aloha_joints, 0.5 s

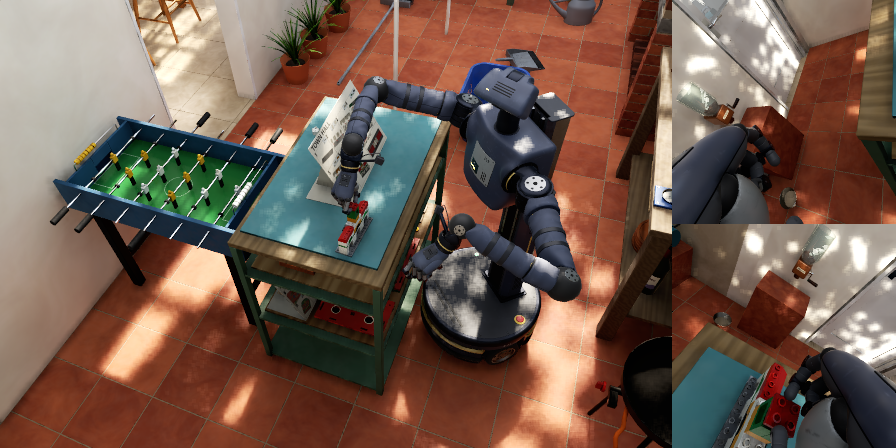R joints 106 31 -98 89 100 -57 17, 579 -36 1042, -11 2 -99, 72 70 -6, 17, tips 17 24 107, 17 66 108, 6 45 63, -10 42 56, -22 42 51. L joints 82 74 -64 126 71 -83 50, 477 301 1042, 0 0 -100, -100 0 0, 35, tips 15 -12 111, 15 -81 112, 6 -43 74, -10 -40 66, -21 -39 59. Torso joints 653. Base. Camera 955 1174 2437, -16 -63 -76, -94 33 -7
[1.434, 1.299, -1.112, 2.198, 1.237, -1.445, 0.876, 0.37, 0.015, -0.012, 0.111, 0.015, -0.081, 0.112, 0.006, -0.043, 0.074, -0.010, -0.040, 0.066, -0.021, -0.039, 0.059, 1.852, 0.536, -1.707, 1.557, 1.741, -0.997, 0.289, 0.17, 0.017, 0.024, 0.107, 0.017, 0.066, 0.108, 0.006, 0.045, 0.063, -0.010, 0.042, 0.056, -0.022, 0.042, 0.051, 0.653, 0.000, 0.000, 0.000]

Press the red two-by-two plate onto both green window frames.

[1.434, 1.297, -1.112, 2.196, 1.237, -1.445, 0.875, 0.37, 0.015, -0.012, 0.111, 0.015, -0.081, 0.112, 0.006, -0.043, 0.073, -0.010, -0.040, 0.066, -0.021, -0.039, 0.060, 1.845, 0.538, -1.708, 1.558, 1.735, -0.992, 0.288, 0.02, 0.016, 0.028, 0.104, 0.019, 0.058, 0.105, 0.006, 0.045, 0.063, -0.010, 0.042, 0.057, -0.021, 0.041, 0.051, 0.653, 0.000, 0.000, 0.000]
